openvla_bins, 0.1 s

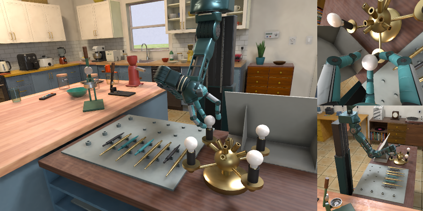R 192 53 776, 51 86 9, -77 41 48, 53, tips 0 -35 153, 30 17 153, -31 18 153. Base. Camera 481, -6 -95 -31

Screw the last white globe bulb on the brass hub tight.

128 128 128 128 128 128 83 128 131 128 126 126 128 131 127 128 128 128 128
